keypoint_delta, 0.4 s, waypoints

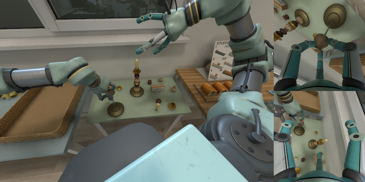R 36 141 397, -76 57 30, 34 -5 94, 142, tips 0 -82 147, 71 41 147, -71 41 147. L -161 382 352, 10 87 48, -28 48 -83, 35, tips 0 33 147, 16 -11 147, -22 -9 148. Base. Head -29 48. Camera 1318, 0 74 67, 100 0 0

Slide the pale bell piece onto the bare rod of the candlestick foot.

R500500500500500500500500500i500500500m500500500 L501617500503492511495506488t500500500i492502497m507500498 B500500500 E501500
